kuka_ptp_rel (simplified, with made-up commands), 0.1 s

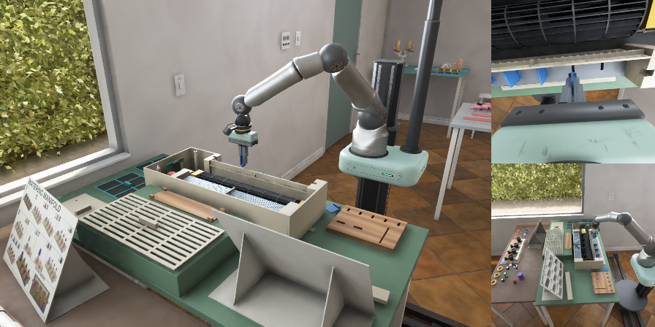R joints 12 43 -43 93 34 57 -65, 462 -364 135, 0 0 -100, -1 -100 0, 3. Torso joints 497. Base. Camera 1522 414 688, -74 -54 -40, -58 82 -2

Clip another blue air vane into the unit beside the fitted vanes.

PTP_REL {A1 0.06, A2 0.08, A3 0.23, A4 0.33, A5 0.15, A6 -0.70, A7 -0.38}
GRIP(0.0)
